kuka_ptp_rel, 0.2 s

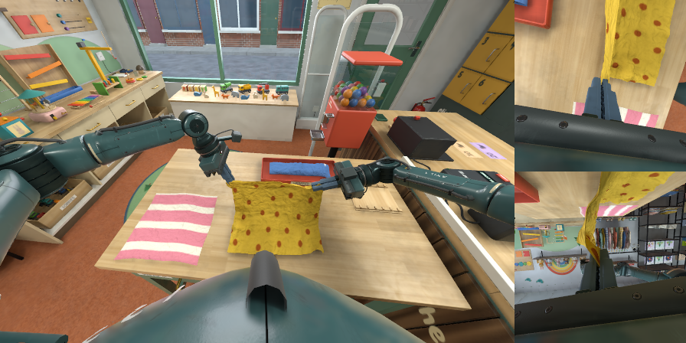R joints 71 54 -97 77 -15 64 61, 479 -171 952, -7 95 -31, -98 -12 -17, 2. L joints 79 38 -85 91 95 -74 -42, 493 105 959, -3 -35 -94, -100 6 1, 2. Torso joints 435. Base. Head 2 44. Camera 111 3 1367, 72 3 -69, 4 -100 0

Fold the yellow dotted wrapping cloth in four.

R: PTP_REL {A1 0.01, A2 0.05, A3 0.00, A4 0.09, A5 -0.01, A6 -0.04, A7 0.01}
R: GRIP(0.0)
L: PTP_REL {A1 0.01, A2 0.04, A3 0.00, A4 0.08, A5 -0.01, A6 0.01, A7 0.04}
L: GRIP(3.5)
